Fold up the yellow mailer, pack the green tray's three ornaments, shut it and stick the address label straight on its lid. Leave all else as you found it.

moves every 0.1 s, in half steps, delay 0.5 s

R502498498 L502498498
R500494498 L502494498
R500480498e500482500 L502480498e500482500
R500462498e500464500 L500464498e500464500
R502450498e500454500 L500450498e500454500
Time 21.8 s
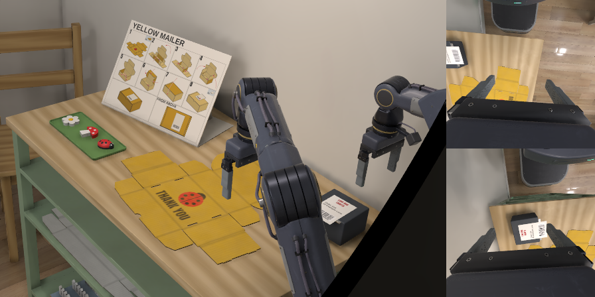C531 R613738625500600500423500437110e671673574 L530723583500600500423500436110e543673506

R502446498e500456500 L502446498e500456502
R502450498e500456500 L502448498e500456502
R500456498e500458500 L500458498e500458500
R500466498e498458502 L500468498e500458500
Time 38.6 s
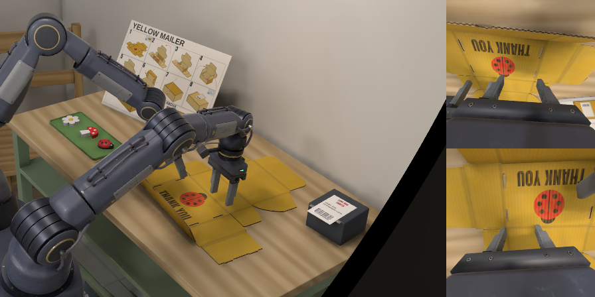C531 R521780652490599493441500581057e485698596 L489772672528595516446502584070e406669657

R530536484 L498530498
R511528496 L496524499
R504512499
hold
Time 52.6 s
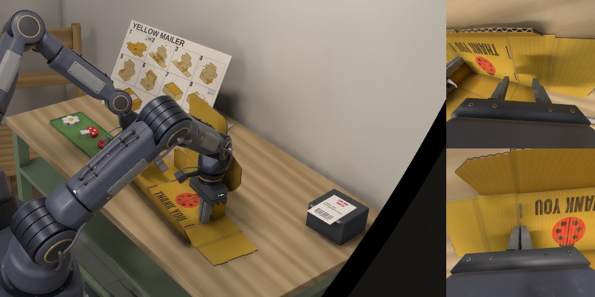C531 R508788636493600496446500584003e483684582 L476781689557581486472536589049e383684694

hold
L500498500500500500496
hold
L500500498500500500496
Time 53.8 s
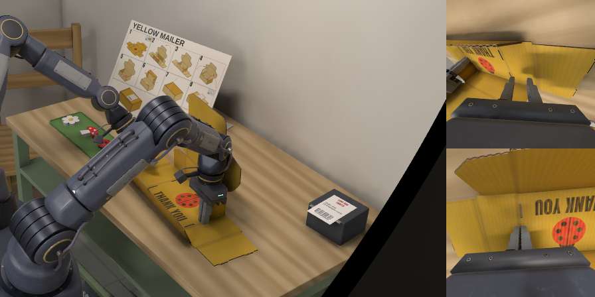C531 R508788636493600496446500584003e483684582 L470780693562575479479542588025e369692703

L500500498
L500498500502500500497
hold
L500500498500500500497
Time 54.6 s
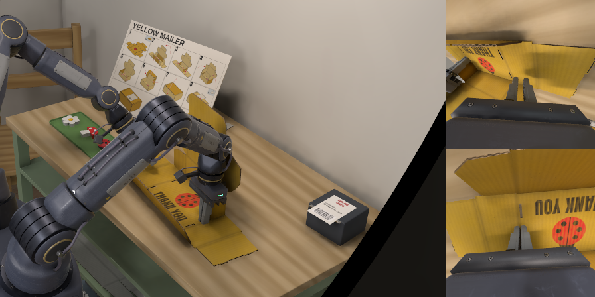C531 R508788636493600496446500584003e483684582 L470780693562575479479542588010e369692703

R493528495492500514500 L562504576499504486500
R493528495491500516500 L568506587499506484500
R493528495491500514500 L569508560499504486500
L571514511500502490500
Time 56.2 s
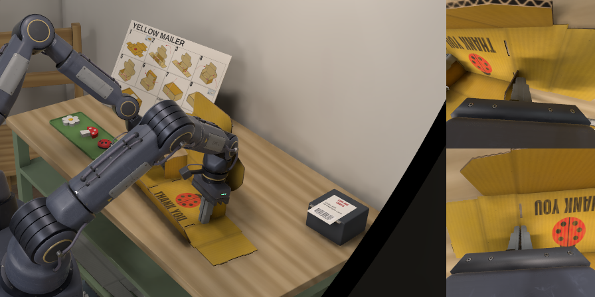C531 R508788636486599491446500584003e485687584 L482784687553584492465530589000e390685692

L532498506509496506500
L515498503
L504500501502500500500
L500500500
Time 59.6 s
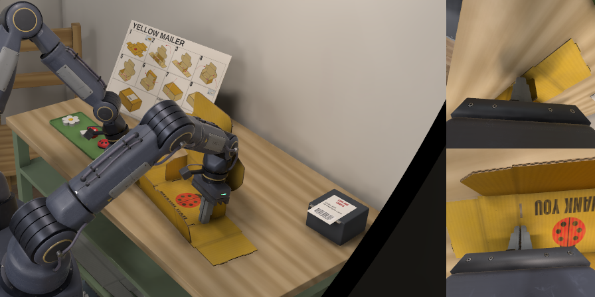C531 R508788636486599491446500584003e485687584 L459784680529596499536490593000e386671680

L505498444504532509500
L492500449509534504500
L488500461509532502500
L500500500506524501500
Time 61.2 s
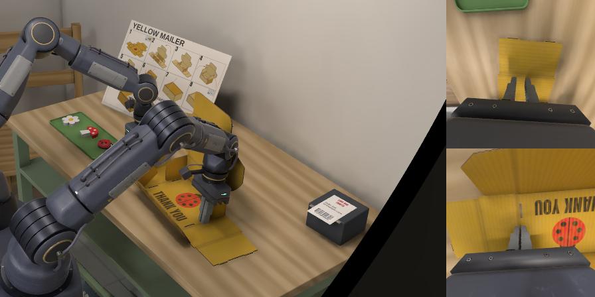C531 R508788636486599491446500584003e485688584 L463782699502600496585500553025e394687692

L495504507
hold
hold
hold
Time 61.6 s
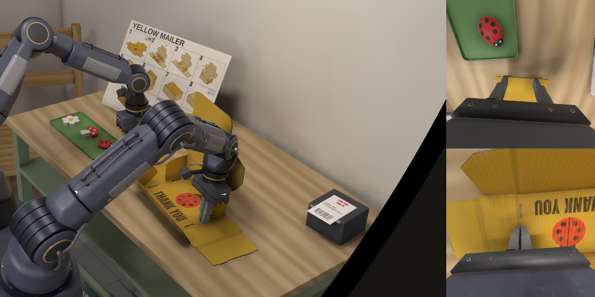C531 R508788636486599491446500584003e485687584 L455783717501600499586500552053e388689696

hold
hold
hold
hold
L504512499
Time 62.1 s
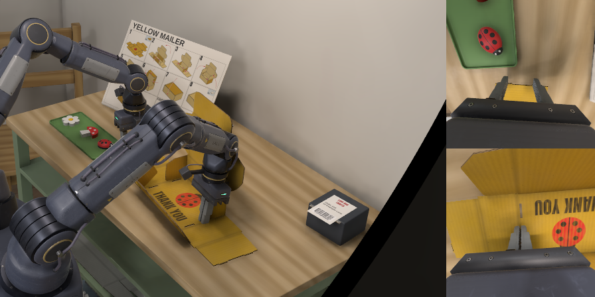C531 R508788636486599491446500584003e485687584 L453784719500600500586500552053e387690697

L506524499500502500500
L506526499
L506516497
L506506491
L508502486
L506500487501500496500
L504498489504500491500
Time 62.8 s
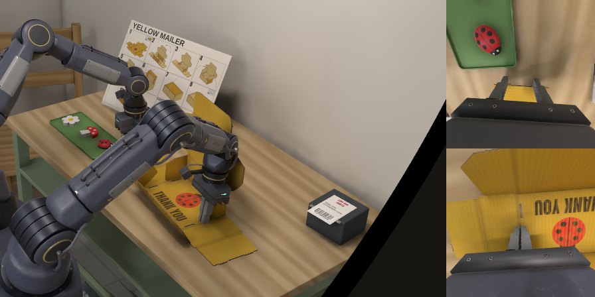C531 R508788636486599491446500584003e485687584 L454787719500600499586500551053e389692698

L504496489507502484500
L506494489509500482500
L506496487506496487500
L506500487498492492500
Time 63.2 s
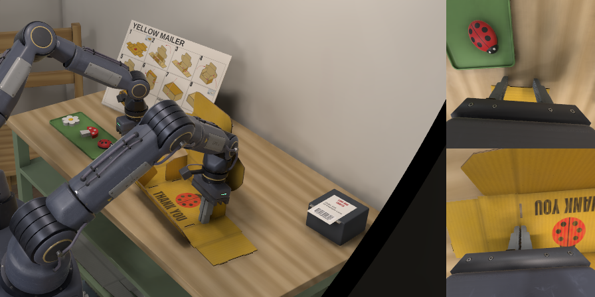C531 R508788636486599491446500584003e485687584 L455789718500600500586500551053e390692698

L506500487486494489500
L506498487472496483500
L508496486465498478500
L508494486465500478500
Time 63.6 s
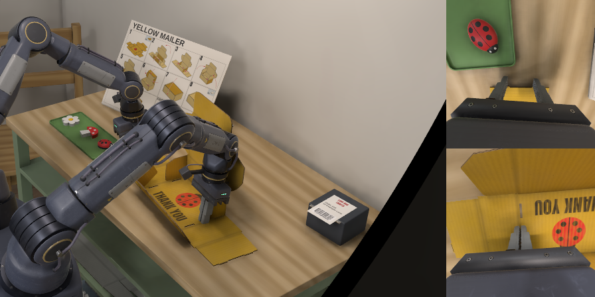C531 R508788636486599491446500584003e485687584 L455788718509599506585489552053e386688696

L509494486465500478500
L509492486465500478500
L513490481468502480500
L517486472470504481500
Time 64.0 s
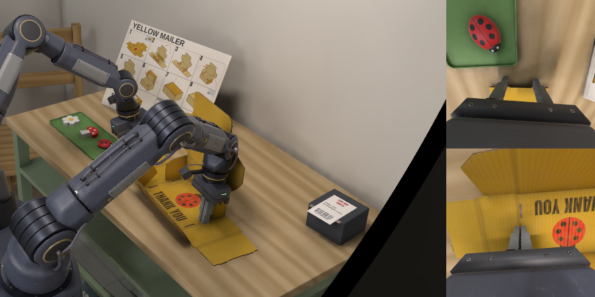C531 R508788636486599491446500584003e485687584 L455788718516599499582487556053e381689698

L522472457477500476500
L527458442486490470516
L525454428499486474500
L519456417509486482540
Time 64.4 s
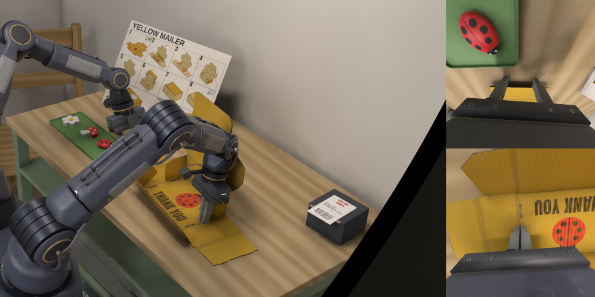C531 R508788636486599491446500584003e485687584 L455787717530592476580489559053e372698705

L508460417515490491540
L498466427516492497537
L493468430516494499500
L493470432516496501500
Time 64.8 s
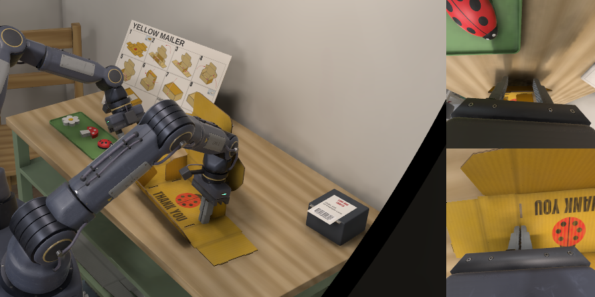C531 R508788636486599491446500584003e485687584 L459781710545581462578485561053e366701708

L502474436522498506500
L509478441528498509500
L511480443530498508500
L510482447528496509500e542448421
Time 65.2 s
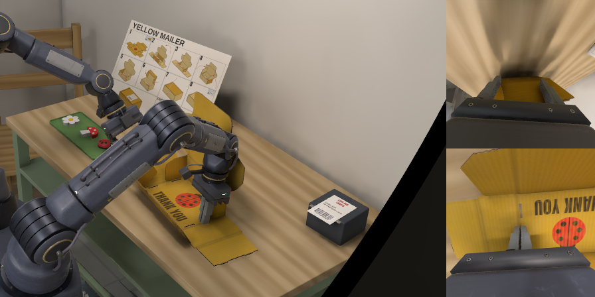C531 R508788636486599491446500584003e485688584 L461773694554580474571473565091e362687700

L508488466517498505500e525472452
Le509492484
hold
hold
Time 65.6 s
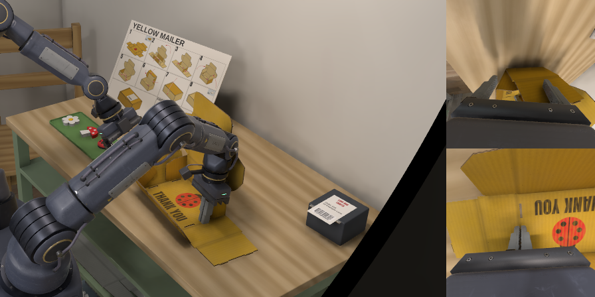C531 R508788636486599491446500584003e485687584 L461768681552584489570465562099e367672686

hold
L506506487506500501500
L512510475512498500500
L515512471516498499500
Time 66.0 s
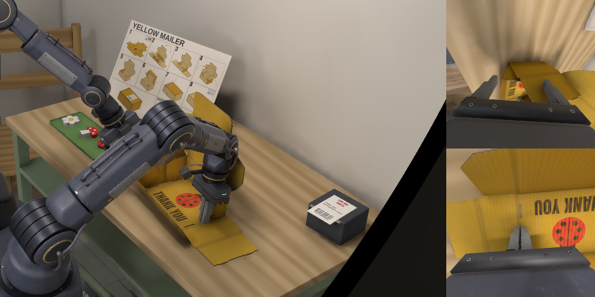C531 R508788636486599491446500584003e485688584 L462765674549587501570459558099e373664675

L518510476514498497500
L535508489
L550502505
L538502507498502500500
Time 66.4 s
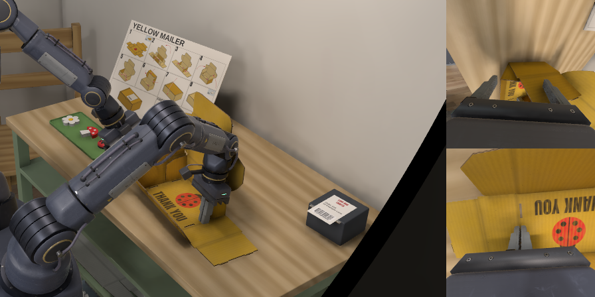C531 R508788636486599491446500584003e485688584 L462766673549587502570459558099e374664674

hold
hold
L504502499500500500460
L502502500500500500460
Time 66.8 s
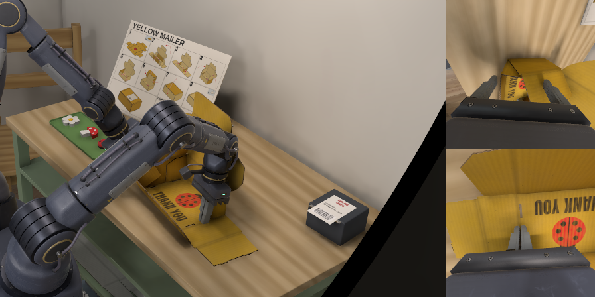C531 R508788636486599491446500584003e485688584 L467767669551586511568452555099e383661665

L502502500500500500460
hold
L502502498500502500460
hold
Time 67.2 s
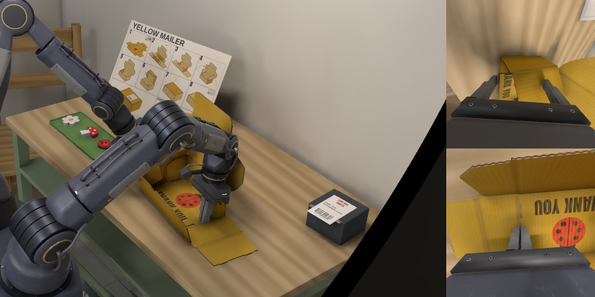C531 R508788636486599491446500584003e485688584 L471767670550586510569453555099e385663667

hold
hold
L501502496498500502500
L515506475493502503500
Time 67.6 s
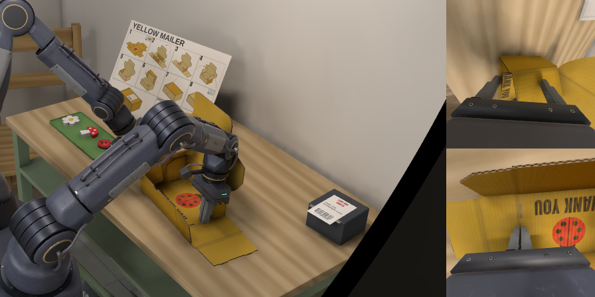C531 R508788636486599491446500584003e485688584 L472767670551585511568452556088e386663666

L529512452487504507500
L529526452484506513497
L520536466485506519497
L508536486488506521497
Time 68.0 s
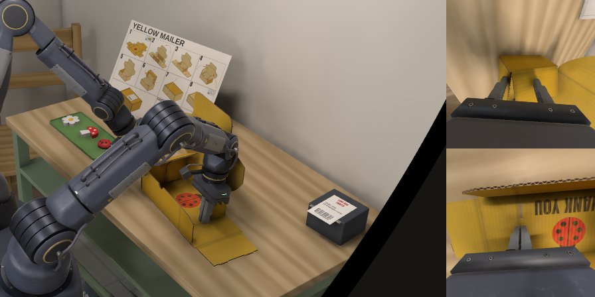C531 R508788636486599491446500584003e485688584 L472767670551585510568452555056e386663666

L502528498492506520497
L499522504496504519500
L497522507496504521495
L492532512497504527500
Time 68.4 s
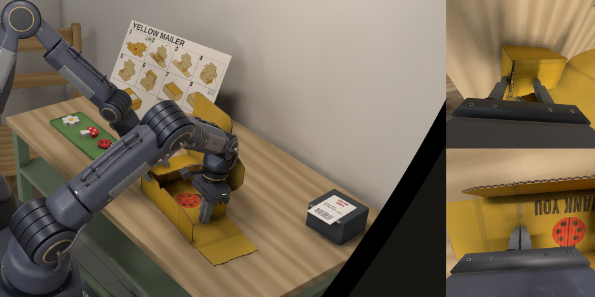C531 R508788636486599491446500584003e485688584 L475769664548588505571458557056e391667670

L487542519499504535500
L482540522499504539500
L478528523502504540500
L473514519503502538500
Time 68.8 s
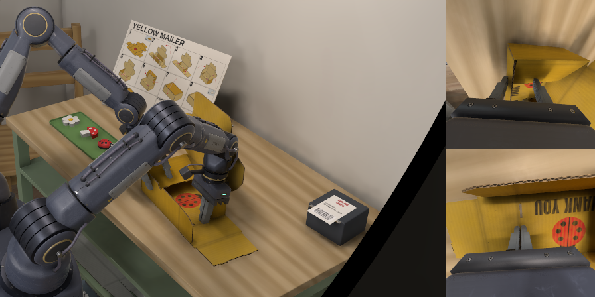C531 R508788636486599491446500584003e485688584 L477776662533594496579475556053e396673676

L471506518501500536500
R495532493 L465496521497498535500
R494534491 L460494534496498531500
R498536488 L462496536498496523500
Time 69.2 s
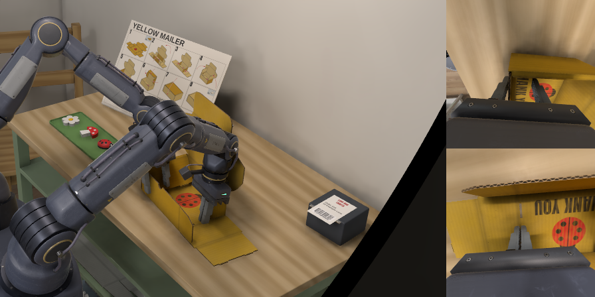C531 R508788636486599491446500584003e485687584 L474783664509599493584496554048e405681679

L473502530500496512500
L485506517
L486508513503496506500
L486514511502496508500
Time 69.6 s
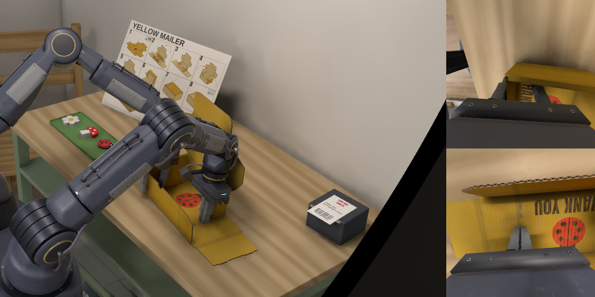C531 R508788637485599491446499584003e485688584 L470784666484598492583518552048e412687678

L483520507500496510500
L478524504496494513500
L480520504497494515500
L478524500495496517500
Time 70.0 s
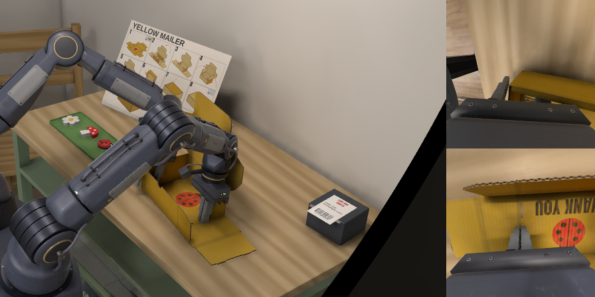C531 R507788637485599492446499584003e485688584 L466783670475596489582527551048e412689679

L477530496493496516500
L477530496493496516500
hold
L477530496
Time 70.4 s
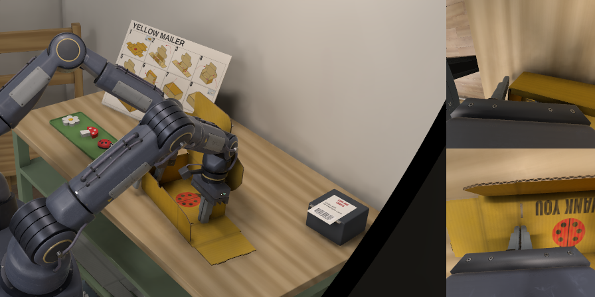C531 R507788637486599492446499584003e485688584 L465785669471595488580531551049e414691679

hold
hold
L495512493499498504500
L510496490505498493500
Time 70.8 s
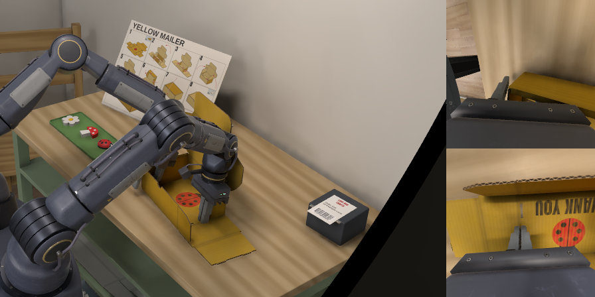C531 R507788637486599492446499584003e485688584 L465785669469594487579533551049e415692679

L512486488506498487500
R498532488498498500516 L508478488505500485500
R498518488504500489500 L502478489505500483500
R498500488513500475500 L502480487504500481482
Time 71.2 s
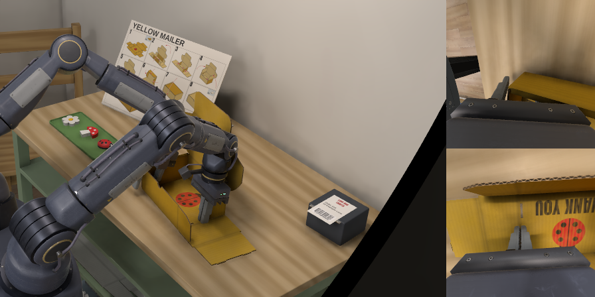C531 R507788637486599492446499584003e485688584 L465785669469594488579532552048e415692679

R496494489520498466500e469446467 L500484488509502474500
R495494487522496465500 L500488490510502469500
R488484482523488471500 L501494494506500478500
R487482466522480477500 L500498498502500491500
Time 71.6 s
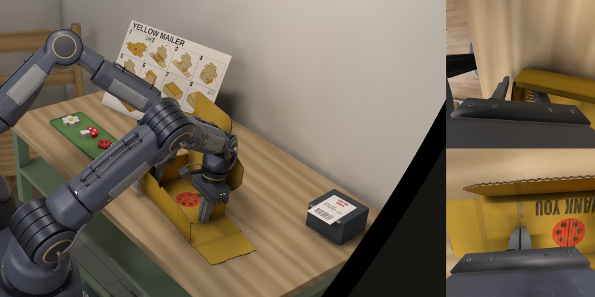C531 R507788637486599492446499584003e485687584 L467783667479598493582521553048e412687677

R497486454521476480500
R512488447519474482481 L500500498500500500470
R516492434513470485500
R513496422506466487500
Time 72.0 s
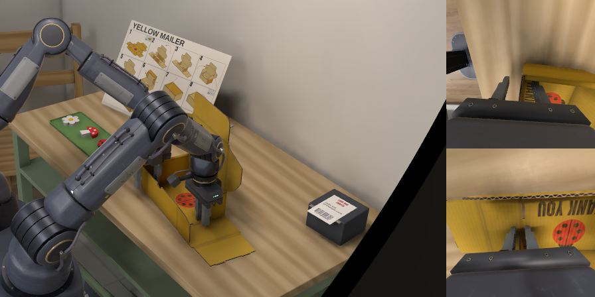C531 R507787635504600503445500584019e479678578 L467780665497600499585503553041e404678676

R495498423500464488500
R475498434500464488500
R454500450500464488500
R441502467500464488500 L496502501
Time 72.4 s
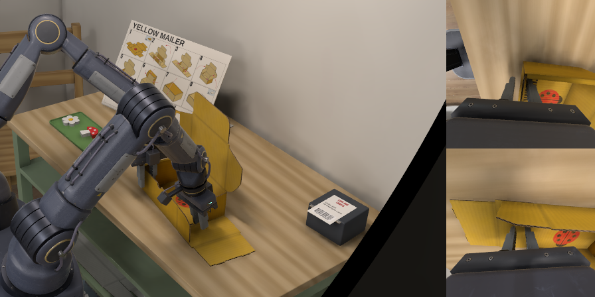C531 R507784626518596520432497574019e474670566 L467780665501600500585500553016e403677675

R436502508494464489500 L496504501
R445504541488464492500 L498506500
R486504552487466496500
R526504540490468502500
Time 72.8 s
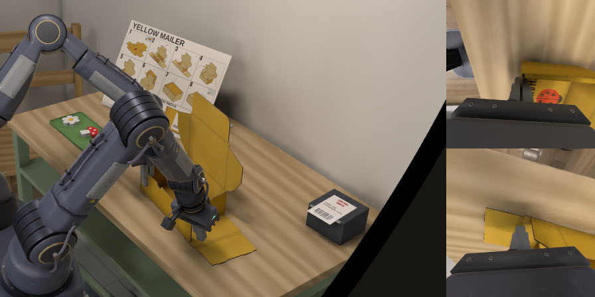C531 R506783611520594527416503554000e471666552 L468780665501600500585500553003e403677675

R540504539491468506500
R536502548492466510500
R534500561490468510500
R534500569488468512500
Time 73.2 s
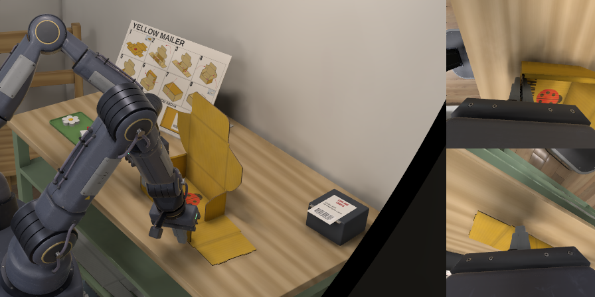C531 R494783611520594529405511528000e467663553 L467780665501600500585500553002e403677675

R509498566486468513500 L496506501
R476498554488468512500
R455498541489466506500
R450498526490466500500
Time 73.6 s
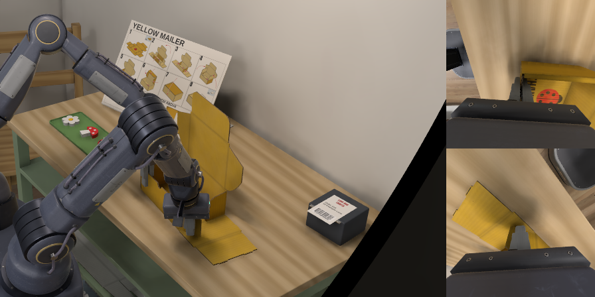C531 R501784620510596526400509504000e478671553 L468780665500600500584500554002e403677675

R450500514493468495500
R454500503495470493500
R471500499497482494500
hold
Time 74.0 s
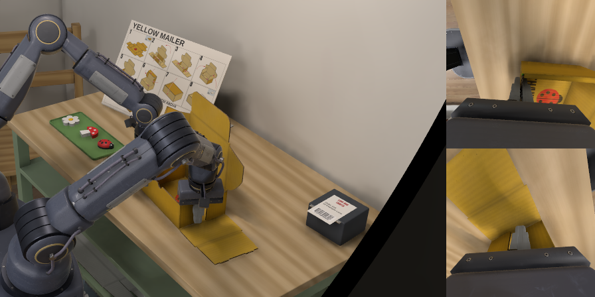C531 R503784633495598517402498480000e488682561 L468780665500600500584500554002e403677675

hold
R500498498500500500500
hold
hold
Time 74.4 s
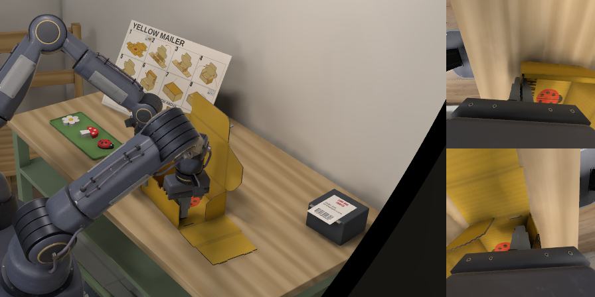C531 R493784637494599510410498457000e487682567 L468780665500600500585500553002e403677675

R525500501500494500500
R552500496500488498500e522524490
R566496463498488498500
R566492428497490496540
R570488417495494495540
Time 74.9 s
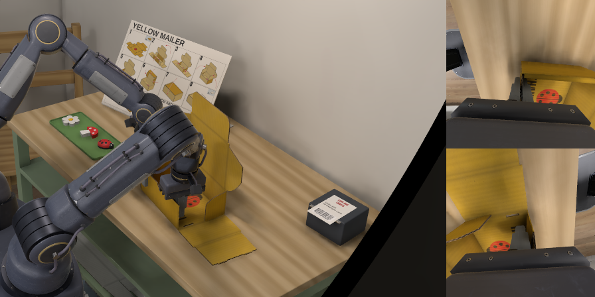C531 R492784637494599509411499454000e486681568 L468780665500600500585500553002e403677675

R572486419493496495540
R572488419493498495540
R571494417493498495540
R568498420495498495540
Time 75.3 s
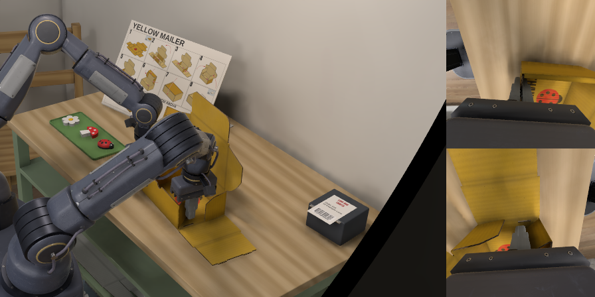C531 R499784636494599508414499449000e489684564 L468780665500600500585500553002e403677675

R564502422495498495528
R547510436
R532516453
R515512475
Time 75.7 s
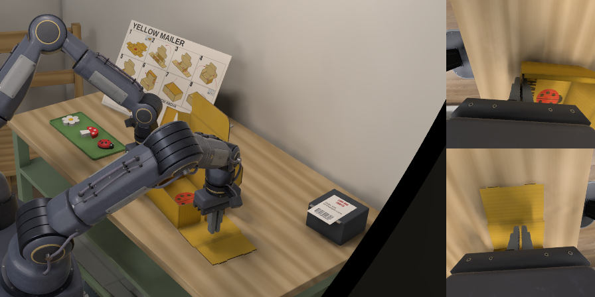C531 R514782619497600504416500446005e489683553 L468780665500600500585500553002e403677675

R504504491
hold
hold
hold
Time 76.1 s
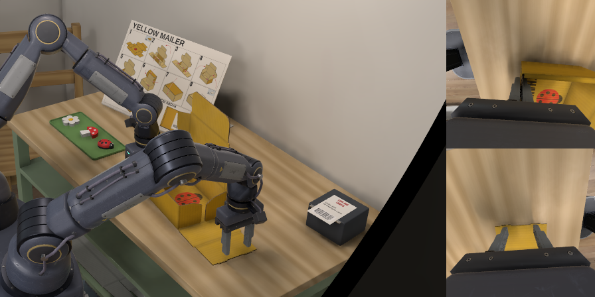C531 R529782602500600501417500444054e489683546 L468780665500600500585500553002e403677675

hold
R496498503
hold
hold
hold
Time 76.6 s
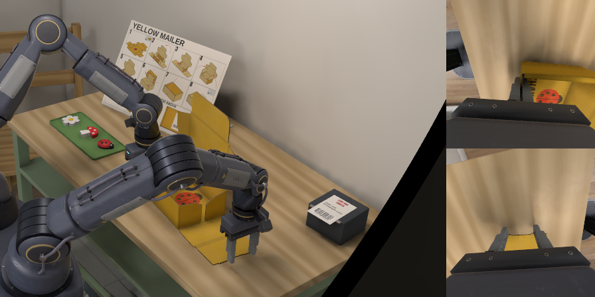C531 R532784597500600500417500444054e490684545 L468780665500600500585500553002e403677675

R497510505
R495524507e513518506
R493524507e513518506
R495516505
R492506510500498500500
R490500512
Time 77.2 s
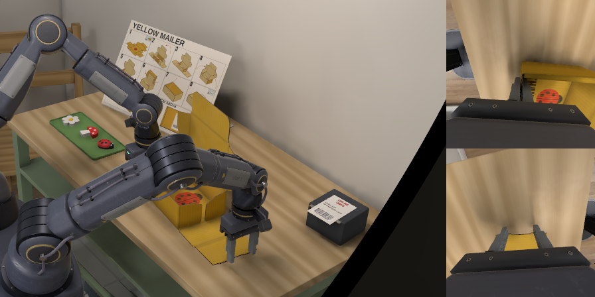C531 R532784597500600500417500444054e490684545 L468780665500600500584500553002e403677675

R492496510501500496500
R493494507507500493500
R493492505512498488500
R493492505513500483500
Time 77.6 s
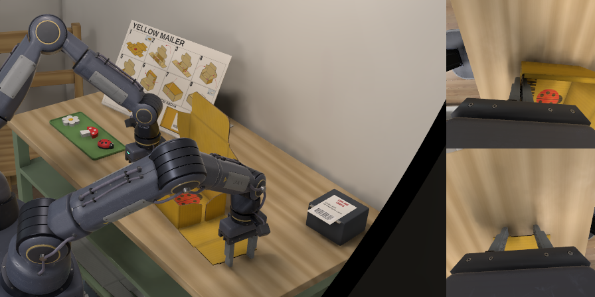C531 R531789599500600500417500445054e492687546 L468780665500600500585500553002e403677675

R491492506510504488500 L500506498500500498500
R491494506506508497500
R491498506514506509500
R491496508526502517500
